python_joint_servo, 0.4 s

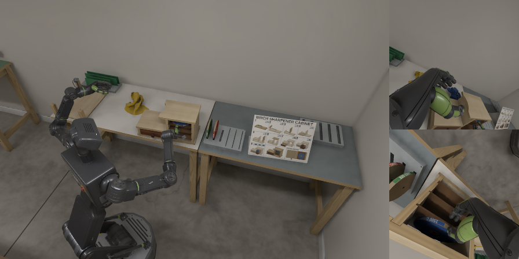R joints 62 11 -58 77 -140 59 21, 676 46 168, 83 56 -5, -5 -2 -100, 20, tips 15 29 124, 23 64 125, 6 64 125, -10 40 66, -22 39 60. L joints -7 69 62 123 83 -70 90, 399 408 459, 67 -69 -26, -72 -70 -1, 60, tips 15 -10 124, 21 -85 126, 4 -84 126, -13 -85 122, -28 -87 109. Torso joints 460. Base. Camera -190 -994 1528, 49 50 -71, 72 -70 1
right.servo_j([1.088, 0.197, -1.004, 1.337, -2.443, 1.023, 0.367])
right.gripper.move(0.020)
right.move_thumb(0.015, 0.029, 0.124)
right.move_index(0.023, 0.064, 0.125)
right.move_middle(0.006, 0.064, 0.125)
right.move_ring(-0.010, 0.040, 0.066)
right.move_little(-0.022, 0.039, 0.060)
left.servo_j([-0.128, 1.204, 1.089, 2.144, 1.453, -1.213, 1.576])
left.gripper.move(0.060)
left.move_thumb(0.015, -0.010, 0.124)
left.move_index(0.021, -0.085, 0.126)
left.move_middle(0.004, -0.084, 0.126)
left.move_ring(-0.013, -0.085, 0.122)
left.move_little(-0.028, -0.087, 0.109)
torso.move(0.460)
base.move(0.000, 0.000, 0.000)

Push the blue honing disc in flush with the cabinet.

right.servo_j([1.120, 0.178, -1.033, 1.277, -2.417, 0.994, 0.364])
right.gripper.move(0.019)
right.move_thumb(0.015, 0.030, 0.124)
right.move_index(0.023, 0.064, 0.126)
right.move_middle(0.006, 0.064, 0.126)
right.move_ring(-0.010, 0.041, 0.067)
right.move_little(-0.021, 0.039, 0.060)
left.servo_j([-0.129, 1.203, 1.090, 2.145, 1.453, -1.213, 1.576])
left.move_middle(0.004, -0.085, 0.126)
